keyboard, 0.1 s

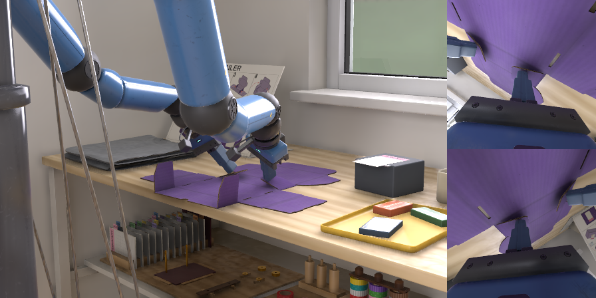R 107 361 1610, 11 79 61, -64 -41 65, 0. L 12 362 1704, 61 79 10, -64 42 64, 0. Base. Camera 1166, 0 18 98, 100 1 0

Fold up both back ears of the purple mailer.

R> a5 r16 s6 k1 l1 L> a7 r17 s4 j1
